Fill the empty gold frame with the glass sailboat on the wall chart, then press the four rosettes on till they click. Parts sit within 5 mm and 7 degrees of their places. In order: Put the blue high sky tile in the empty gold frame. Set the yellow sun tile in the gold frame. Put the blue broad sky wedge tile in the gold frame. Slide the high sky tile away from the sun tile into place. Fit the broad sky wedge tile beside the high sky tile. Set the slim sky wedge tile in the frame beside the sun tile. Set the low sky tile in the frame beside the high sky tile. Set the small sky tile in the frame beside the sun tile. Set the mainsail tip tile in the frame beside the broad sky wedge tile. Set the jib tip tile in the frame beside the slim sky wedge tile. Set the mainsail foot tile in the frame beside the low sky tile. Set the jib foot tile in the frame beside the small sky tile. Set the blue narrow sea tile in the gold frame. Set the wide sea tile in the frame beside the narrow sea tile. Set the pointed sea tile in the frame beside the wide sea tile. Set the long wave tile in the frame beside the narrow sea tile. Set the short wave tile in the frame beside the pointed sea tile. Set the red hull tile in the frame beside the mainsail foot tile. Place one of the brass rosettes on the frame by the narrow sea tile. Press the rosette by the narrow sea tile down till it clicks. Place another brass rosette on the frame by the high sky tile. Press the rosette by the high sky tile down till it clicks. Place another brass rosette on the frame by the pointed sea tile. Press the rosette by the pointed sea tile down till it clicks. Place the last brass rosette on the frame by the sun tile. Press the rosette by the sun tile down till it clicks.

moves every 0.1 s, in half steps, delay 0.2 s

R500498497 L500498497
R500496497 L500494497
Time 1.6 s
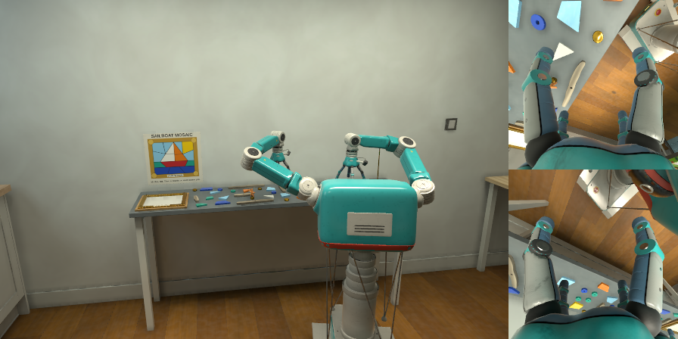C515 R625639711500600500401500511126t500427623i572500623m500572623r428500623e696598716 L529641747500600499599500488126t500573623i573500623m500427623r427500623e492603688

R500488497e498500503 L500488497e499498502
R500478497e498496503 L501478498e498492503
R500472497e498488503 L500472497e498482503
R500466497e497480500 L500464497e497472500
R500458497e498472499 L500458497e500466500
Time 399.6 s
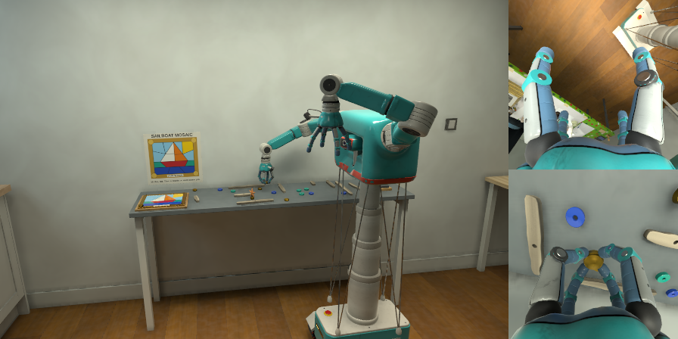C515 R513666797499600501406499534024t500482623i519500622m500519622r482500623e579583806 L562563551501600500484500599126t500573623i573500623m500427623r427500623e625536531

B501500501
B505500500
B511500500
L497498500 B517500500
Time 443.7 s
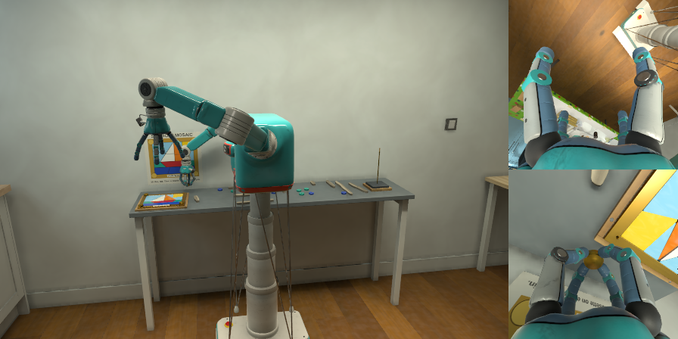C515 R387666792499600501404499529023t500482623i519500623m500518622r482500624e448573790 L420563534501600500488500599126t500573623i573500623m500427623r427500623e482536511

R484494474500578503500
R491496481500554500500
R494496491500532500500
hold
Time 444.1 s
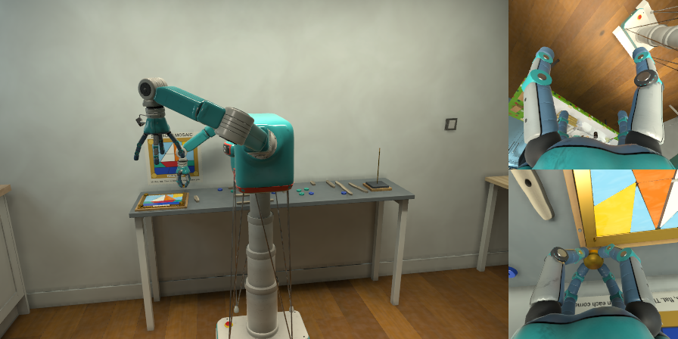C515 R384665787499600502432498574023t500482623i519500623m500518622r482500624e446573788 L420563533501600500488500599126t500573623i573500623m500427623r427500623e482536511

hold
R503498500
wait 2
R500498500500502500500
hold
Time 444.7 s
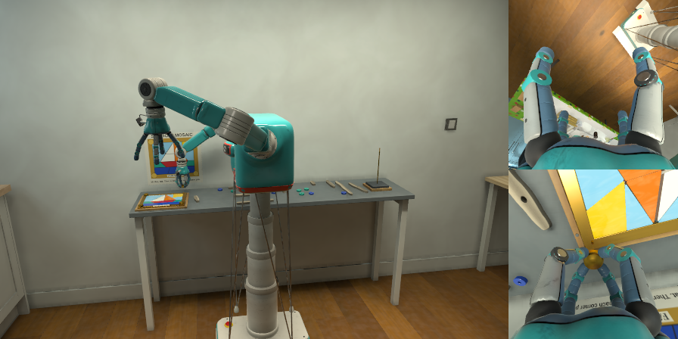C515 R383665786499600502439498579023t500482623i519500623m500518622r482500624e445573788 L420563533501600500488500599126t500573623i573500623m500427623r427500623e482536511

hold
R501510491
R502522484
R502528487
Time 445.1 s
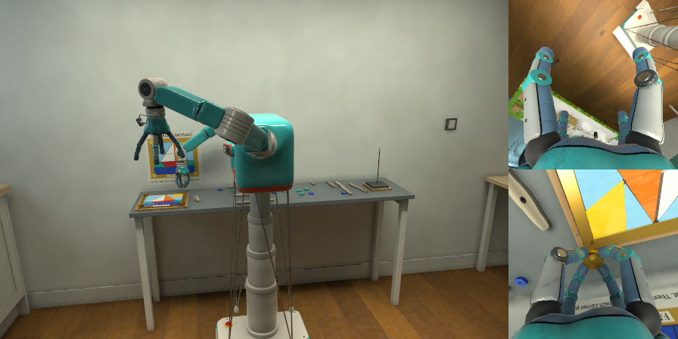C515 R383666786499600502440498580023t500482623i519500623m500518622r482500624e445574788 L420563533501600500488500599126t500573623i573500623m500427623r427500623e482536511

R502526497
R503516500
R502504501
Ri483499492r518499491
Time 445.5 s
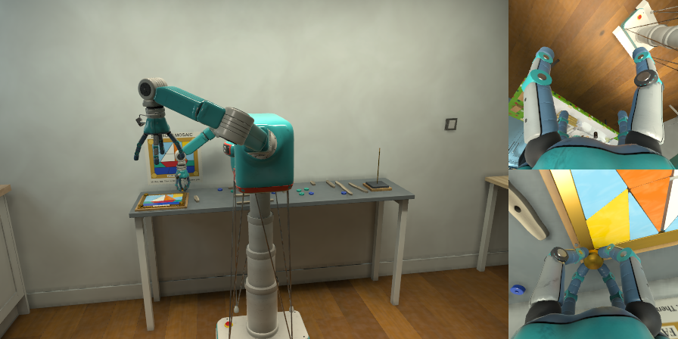C515 R383672784499600502440498580023t500482623i519500623m500518622r482500624e443578786 L420563533501600500488500599126t500573623i573500623m500427623r427500623e482536511

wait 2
R502498501
R502500501
R502504501
R500506500
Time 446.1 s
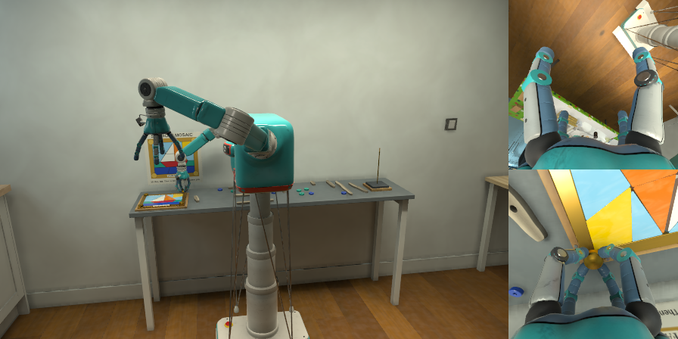C515 R383672784499600502440498580023t500482623i519500623m500518622r482500623e443578786 L420563533501600500488500599126t500573623i573500623m500427623r427500623e482536511

R500506500
R501506498
hold
hold
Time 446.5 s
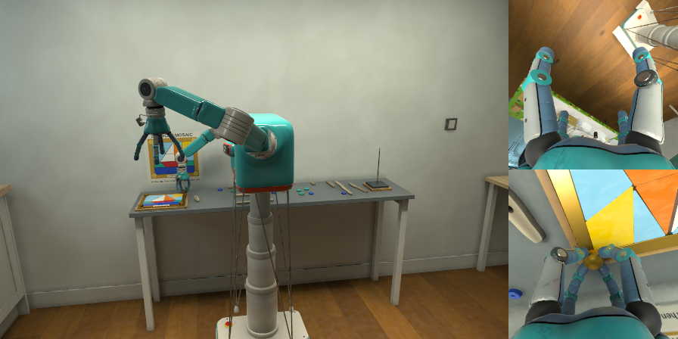C515 R383674784499600502440498580023t500482623i519500623m500518622r482500623e443579786 L420563533501600500488500599126t500573623i573500623m500427623r427500623e482536511

Rt500512494i483499492r518499491
Ri483499492r518499491
Ri483499492r518499491
Ri483499492r518499491
Ri483499492r518499491
Ri484499492r518499491
R502498501t500509496i487499495m500489495r514499494
Rt500503498i496500498m500496498r505500498
R500500500t500499500i501500500m500501500r499500500
R500500500t500498500i502500500m500502500r498500500
